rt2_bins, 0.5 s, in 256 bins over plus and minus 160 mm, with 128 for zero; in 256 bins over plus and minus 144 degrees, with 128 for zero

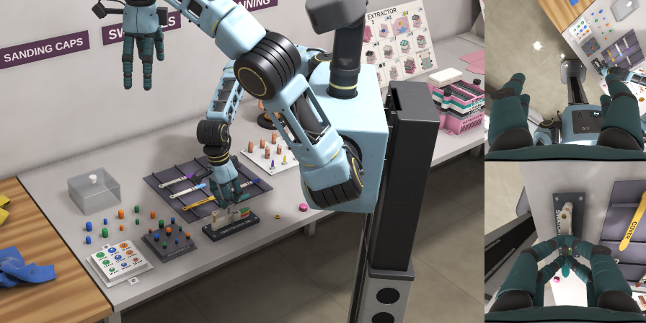R 311 -160 91, -20 1 -98, 63 -77 -14, 0, tips 19 -6 131, 19 5 131, -19 5 131, -19 -6 131. L 454 141 624, 0 0 -100, 0 -100 0, 112, tips 19 66 131, 19 -66 131, -19 -66 131, -19 66 131. Base. Camera 187 1280 1168, 5 -84 -55, -100 -8 3

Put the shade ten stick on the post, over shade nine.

0 129 129 120 128 128 126 255 128 128 128 128 128 128 128 128 128 128 128 128 128 128 128 128 128 128 0 128 128 128 128 128 128 128 128 128 128 128 128 128 128 128
